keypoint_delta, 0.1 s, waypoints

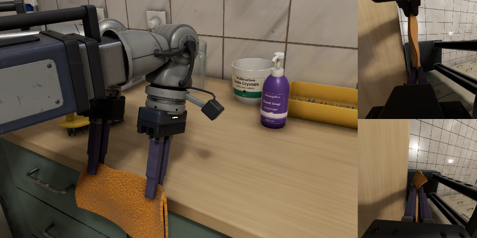R -57 340 433, -18 94 -28, -51 -34 -79, 5. L -171 340 507, -18 94 -28, -51 -34 -79, 5. Camera 368, -2 44 90, 100 4 0

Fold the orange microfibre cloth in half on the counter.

R500499500498499496503502503 L501499500501502504496499496
